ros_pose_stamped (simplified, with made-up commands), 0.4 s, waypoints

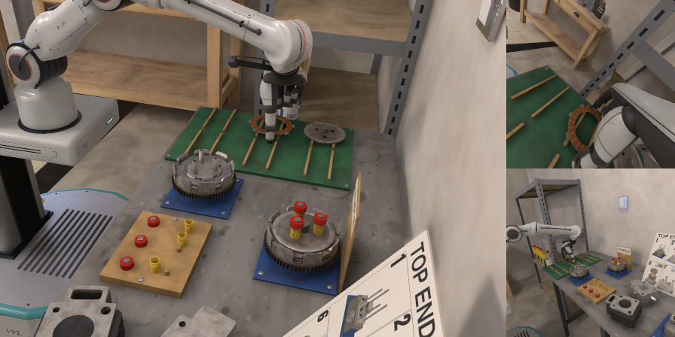R 699 -1 827, 1 0 -100, -10 100 0, 81, tips 21 -3 177, 21 135 179, 9 63 90, -14 59 81, -31 59 73. Camera 804 -1033 1374, -12 82 -56, 98 17 5
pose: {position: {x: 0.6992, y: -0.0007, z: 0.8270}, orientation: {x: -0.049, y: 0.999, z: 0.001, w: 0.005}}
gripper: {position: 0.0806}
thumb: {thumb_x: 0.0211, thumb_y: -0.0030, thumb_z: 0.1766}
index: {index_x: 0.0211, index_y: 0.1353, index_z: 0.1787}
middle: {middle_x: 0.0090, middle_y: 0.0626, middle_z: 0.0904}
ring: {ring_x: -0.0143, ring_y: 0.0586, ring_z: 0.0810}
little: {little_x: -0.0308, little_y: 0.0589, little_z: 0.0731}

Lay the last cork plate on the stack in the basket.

pose: {position: {x: 0.6992, y: 0.0000, z: 0.8322}, orientation: {x: -0.053, y: 0.999, z: 0.003, w: 0.003}}
gripper: {position: 0.0668}
thumb: {thumb_x: 0.0212, thumb_y: 0.0104, thumb_z: 0.1777}
index: {index_x: 0.0221, index_y: 0.1243, index_z: 0.1805}
middle: {middle_x: 0.0090, middle_y: 0.0633, middle_z: 0.0891}
ring: {ring_x: -0.0144, ring_y: 0.0614, ring_z: 0.0786}
little: {little_x: -0.0304, little_y: 0.0592, little_z: 0.0723}
